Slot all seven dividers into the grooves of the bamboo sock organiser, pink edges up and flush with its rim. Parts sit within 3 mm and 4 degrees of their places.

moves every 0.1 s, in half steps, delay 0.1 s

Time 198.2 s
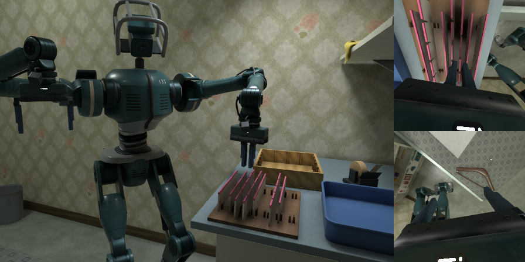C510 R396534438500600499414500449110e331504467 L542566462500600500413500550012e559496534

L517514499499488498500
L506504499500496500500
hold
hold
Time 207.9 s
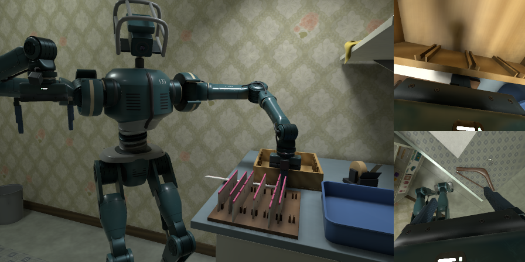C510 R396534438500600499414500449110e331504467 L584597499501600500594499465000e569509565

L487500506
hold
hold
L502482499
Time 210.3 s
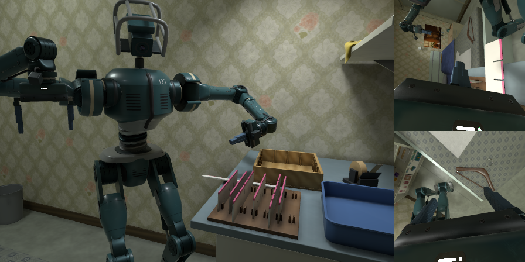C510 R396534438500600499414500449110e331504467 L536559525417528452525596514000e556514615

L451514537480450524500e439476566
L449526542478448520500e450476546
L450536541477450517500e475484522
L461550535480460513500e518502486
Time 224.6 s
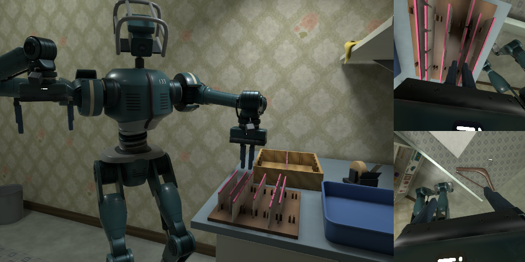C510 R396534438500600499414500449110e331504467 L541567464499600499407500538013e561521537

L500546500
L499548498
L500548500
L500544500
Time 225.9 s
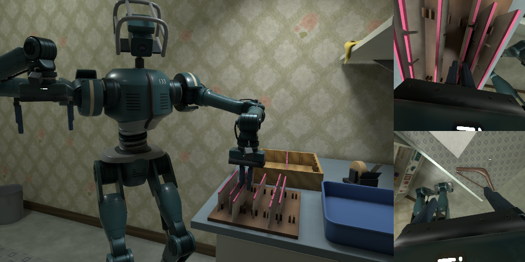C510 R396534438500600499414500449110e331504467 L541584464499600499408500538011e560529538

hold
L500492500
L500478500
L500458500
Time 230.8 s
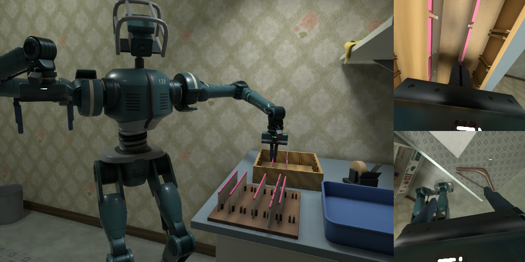C510 R396534438500600499414500449110e331504467 L588585548500600498405501532003e556509614

hold
hold
hold
L500496500
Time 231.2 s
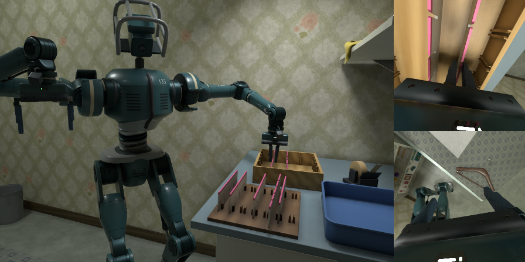C510 R396534438500600499414500449110e331504467 L588586548499600499405500532013e557509614

L500478500
L499456498
L496436491
L494424476
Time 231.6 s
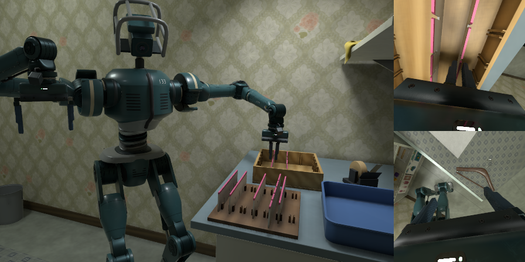C510 R396534438500600499414500449110e331504467 L588581548500600499405500532013e556508615

L487436445
L478458416500502500500
L474478400
L473492394
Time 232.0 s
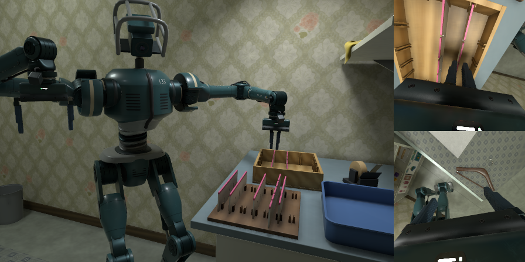C510 R396534438500600499414500449110e331504467 L585568537500600498405500533013e559510609

L473500394500502500500
L473500394e529518407
L471500395499502498500e522514401
L471500395499502498500e515514400
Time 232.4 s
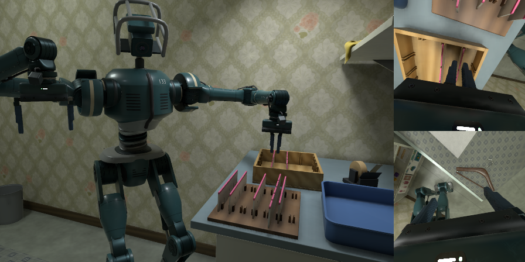C510 R396534438500600499414500449110e331504467 L579567514499600499406500534013e567516589

L472502396500502500500e508512398
L474500396500502500500
L471500395
L472500396499504498500
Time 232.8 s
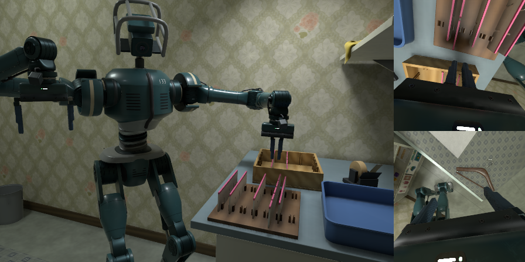C510 R396534438500600499414500449110e331504467 L573567491500600499406500535013e569518567

L472500396
L473500398
L475500404498502501500
L478500416
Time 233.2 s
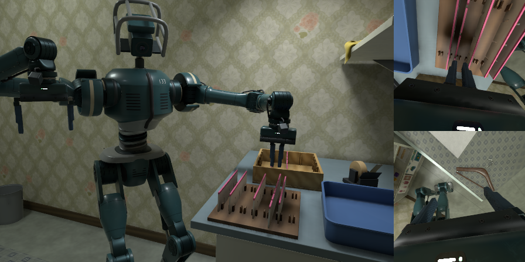C510 R396534438500600499414500449110e331504467 L566567469500600500407500537013e564519544

L482500434
L487500451
L495500474
L499500492499502498500
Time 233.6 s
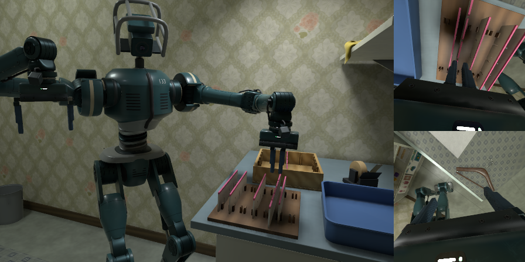C510 R396534438500600499414500449110e331504467 L562566454499600499407500538013e557518529

hold
L501500502500500500500
L500504500
L500518500
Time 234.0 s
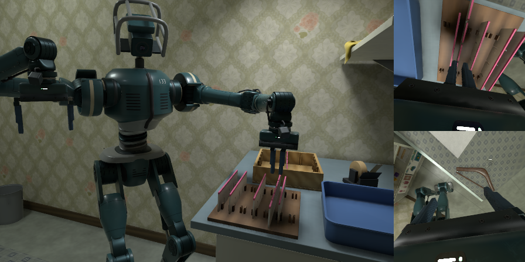C510 R396534438500600499414500449110e331504467 L562566453500600499408500538013e556518528

L500534500
L500544500
L497548499
L498548501
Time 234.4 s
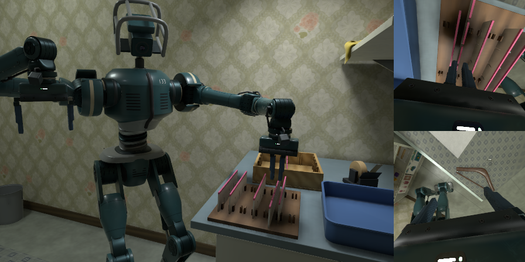C510 R396534438500600499414500449110e331504467 L562573453500600499408500538013e556521528

L500542500
L502536499
L500528500
L500516500
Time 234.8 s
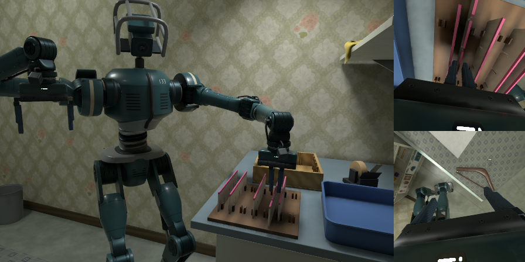C510 R396534438500600499414500449110e331504467 L562581452500600499407500538013e555525528

L500504500500502500500
hold
hold
L500500500500500500487
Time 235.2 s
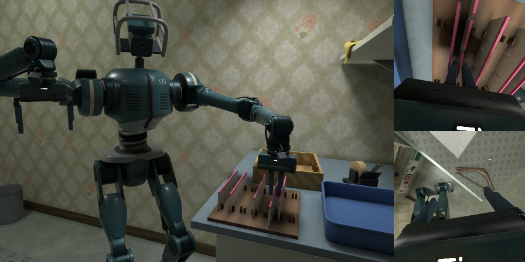C510 R396534438500600499414500449110e331504467 L562584452500600499408500539013e555526528

hold
hold
hold
L501498502
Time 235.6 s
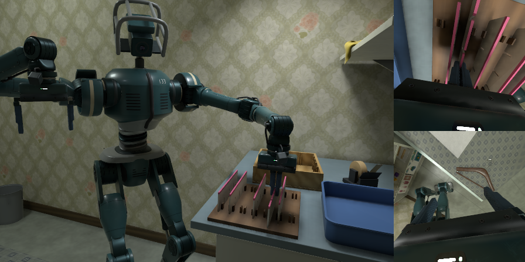C510 R396534438500600499414500449110e331504467 L562584452500600499408500539003e555526528

L500484500
L500468500
L500446500
L503430501
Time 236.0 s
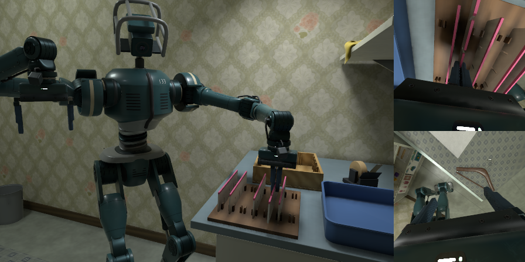C510 R396534438500600499414500449110e331504467 L562581452500600499408500539003e555524528

L508414509500498500500
L516416526500492500500
L530438548500470500500
L539470564500448500500
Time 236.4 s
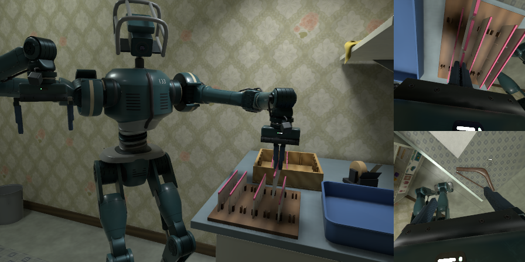C510 R396534438500600499414500449110e331504467 L565562457500600499406501534003e558517531

L542488567500436500500
L541496563500430500500
L537500560502430499500
L537500560502430499500
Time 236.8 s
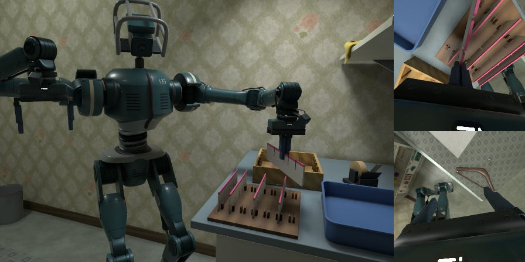C510 R396534438500600499414500449110e331504467 L574559471500600498401500485003e564516544

L538500562500430500500
L538500562500430500500
L539500559502428499500
L539500559502428499500
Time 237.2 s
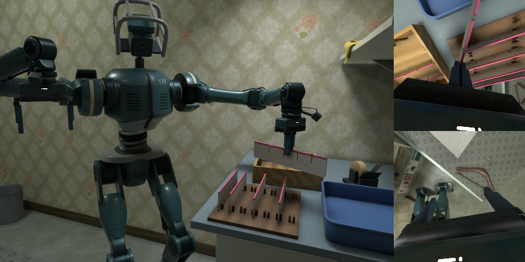C510 R396534438500600499414500449110e331504467 L582559484501600499422500437003e568517557

L537500560501430497500
L538500562499430498500
L537498560500430500500
L538500562502430499500
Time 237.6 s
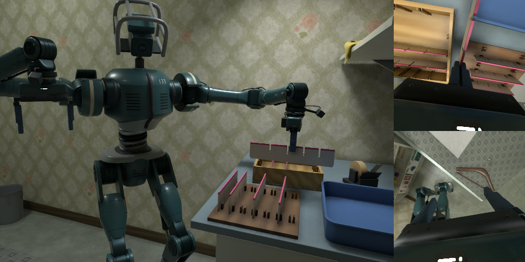C510 R396534438500600499414500449110e331504467 L589560495502600499459500409003e569517568

L537502560502430499500
L537502560499430498500
L537502560499430498500
L537504560502430499500
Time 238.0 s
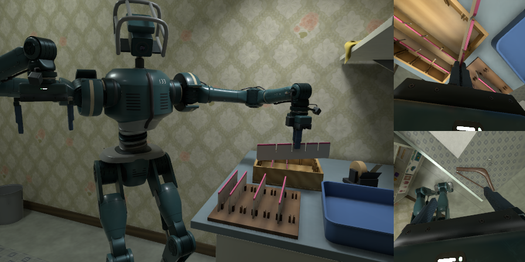C510 R396534438500600499414500449110e331504467 L598560509501600500511500401003e569516578

L537508560502430499500
L537512560502430499500
L537514560500428500500
L536514558499430498500
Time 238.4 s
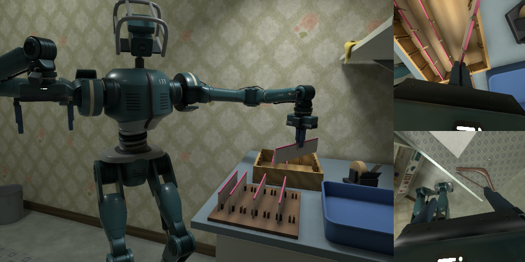C510 R396534438500600499414500449110e331504467 L606562522501600502561501420003e568516586

L533514555501436497500
L531514552502444499500
L527512543500460500500
L522510536500478500500
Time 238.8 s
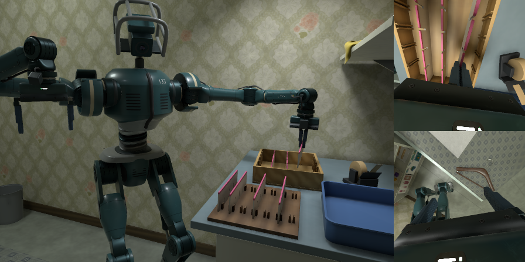C510 R396534438500600499414500449110e331504467 L614565535500600502592501462003e566515592

L513506520499490498500
hold
hold
hold
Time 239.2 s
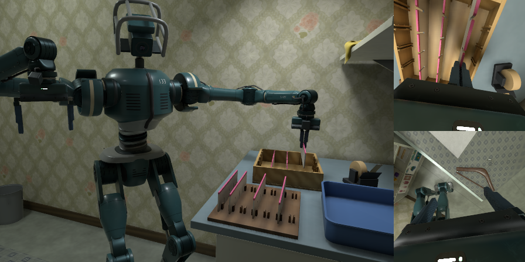C510 R396534438500600499414500449110e331504467 L617566539501600501595500468003e566515594

L498504501498502501500
L498508501494502501500
L498514501
L500516500
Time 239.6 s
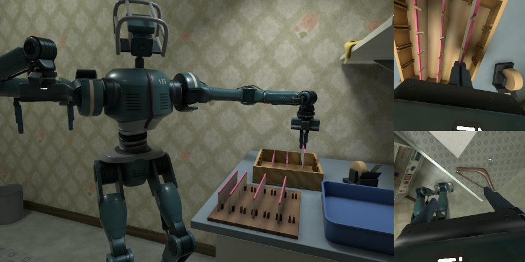C510 R396534438500600499414500449110e331504467 L616568539500600499595499468003e566515595

L500518500
L500522500
L499528503
L500534500
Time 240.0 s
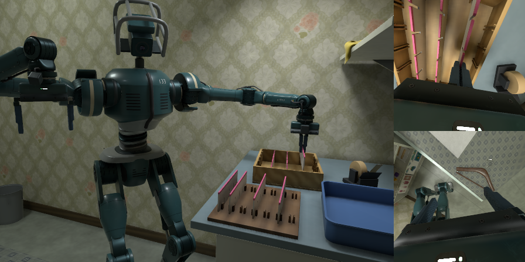C510 R396534438500600499414500449110e331504467 L617572539500600498595499468003e565516595

L500540500
L500542500
L498538501
L500532500
